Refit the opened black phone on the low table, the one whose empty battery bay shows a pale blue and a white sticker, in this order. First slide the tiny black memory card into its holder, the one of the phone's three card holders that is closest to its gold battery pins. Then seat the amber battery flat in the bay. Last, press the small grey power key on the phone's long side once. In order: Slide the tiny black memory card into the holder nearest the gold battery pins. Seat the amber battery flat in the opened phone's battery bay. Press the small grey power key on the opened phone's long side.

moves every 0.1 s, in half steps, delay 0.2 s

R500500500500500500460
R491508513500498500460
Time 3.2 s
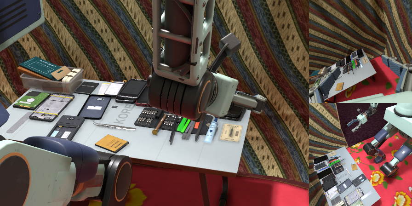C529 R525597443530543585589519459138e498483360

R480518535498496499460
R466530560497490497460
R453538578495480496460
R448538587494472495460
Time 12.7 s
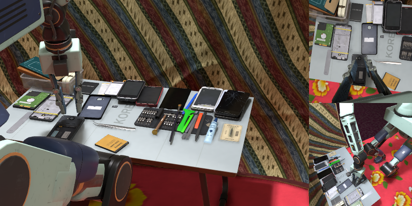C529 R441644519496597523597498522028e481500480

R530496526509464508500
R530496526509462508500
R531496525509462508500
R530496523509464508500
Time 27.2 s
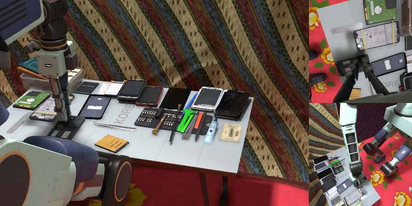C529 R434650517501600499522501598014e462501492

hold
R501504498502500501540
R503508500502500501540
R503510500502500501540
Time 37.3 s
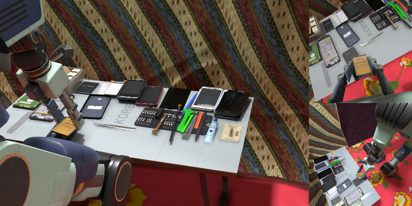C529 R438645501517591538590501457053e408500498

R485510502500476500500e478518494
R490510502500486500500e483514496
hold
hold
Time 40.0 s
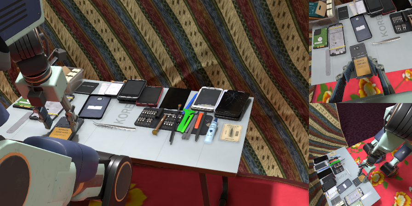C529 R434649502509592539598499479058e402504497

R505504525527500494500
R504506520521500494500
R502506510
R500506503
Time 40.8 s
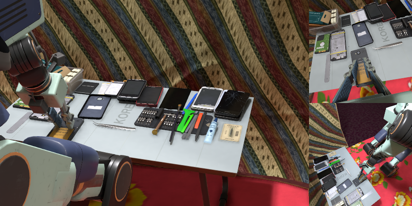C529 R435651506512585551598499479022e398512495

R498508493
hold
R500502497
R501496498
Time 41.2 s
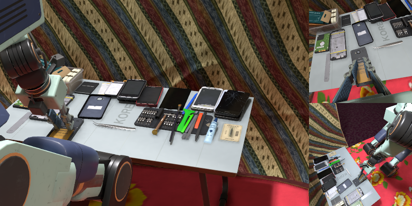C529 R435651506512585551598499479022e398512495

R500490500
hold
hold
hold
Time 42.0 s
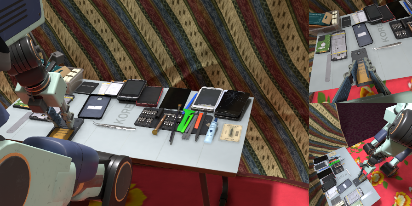C529 R435649507513584553598499479034e397512495

R504504522511498496500
R503508518507500498500
R501512511
R500514506503500500500
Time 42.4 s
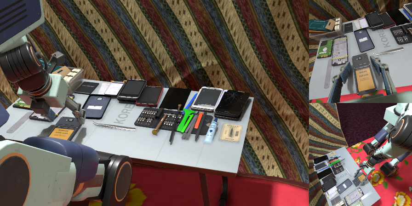C529 R436650511514579560598499479073e396516494

R502514501
R501514498
hold
hold
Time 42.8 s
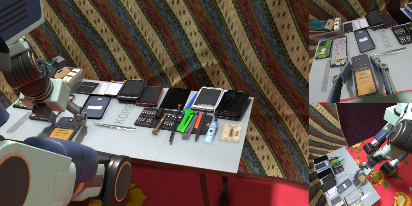C529 R436653512514578561598499479073e396519493

hold
R500500500500500500490
hold
hold
hold
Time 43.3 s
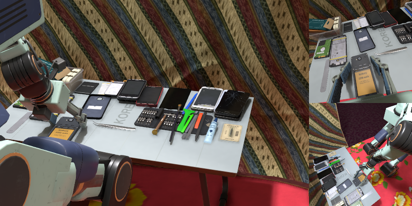C529 R436653512514578561598499479067e396520493

hold
R500500500500500500497
hold
hold
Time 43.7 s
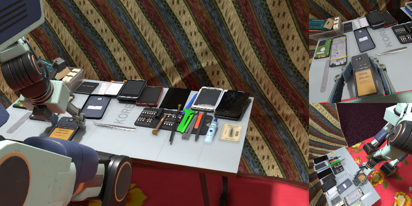C529 R436653512514578561598499479065e396520493

R500500500500500500508
hold
hold
hold
R498492499
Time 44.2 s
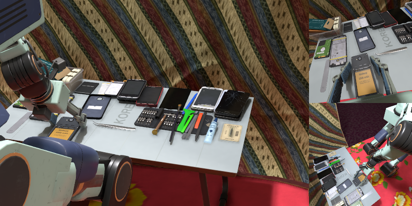C529 R436653512514578561598499479073e396520493

R498478496e502474507
R496454486
R495430472
R490420460
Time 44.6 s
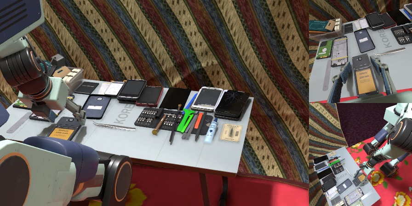C529 R436648510514578561598499479073e396515494

R488424447e484448500
R490446454e490466499
R496474478500500500500e491484498
hold
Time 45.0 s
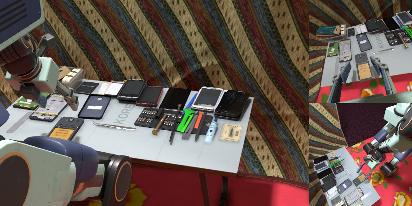C529 R434633501514578560598499479073e392504494

hold
hold
hold
hold
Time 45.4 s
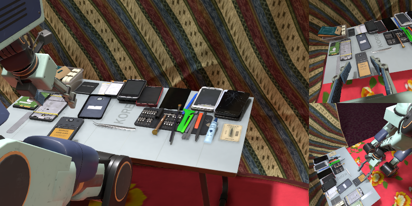C529 R433632500514578560598499479073e391503493

hold
hold
hold
hold
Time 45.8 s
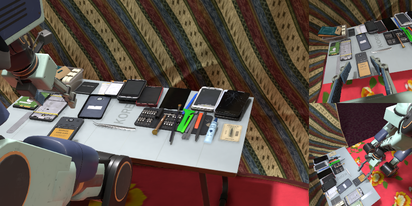C529 R433632500514578560598499479073e391504493

hold
hold
hold
hold
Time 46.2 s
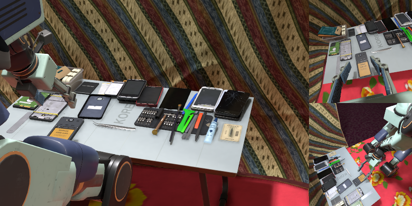C529 R433632500514578560598499479073e391504493

done
